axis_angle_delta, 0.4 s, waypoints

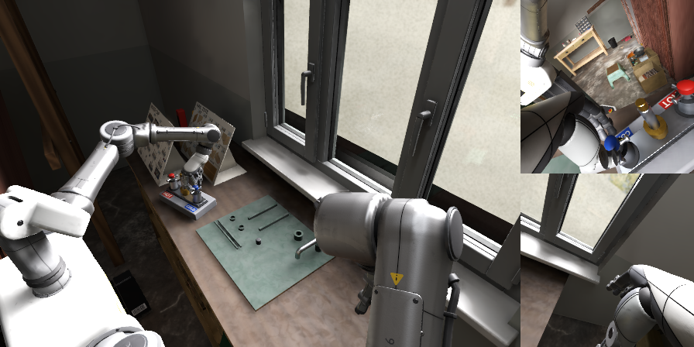R 454 -481 1224, 0 1 -100, 88 -48 0, 104, tips 9 -10 133, 25 112 135, 7 113 135, -11 113 131. L 603 405 915, 0 0 -100, 100 8 0, 22, tips 15 -29 134, 27 -66 135, 7 -68 136, -11 -47 60. Base. Camera 101 -566 1690, 55 61 -57, 71 -70 -5

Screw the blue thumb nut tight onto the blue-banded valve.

right position: 0.0 0.0 0.0
left position: 0.0 0.0 0.0; rotation: 0.01 0.00 1.00 42.0; gripper: 3.7; thumb: 0.0 0.3 0.0; index: -0.1 -1.2 0.0; middle: 0.0 -0.8 -0.1; ring: 0.0 0.2 0.8
base: 0.0 0.0 0.0
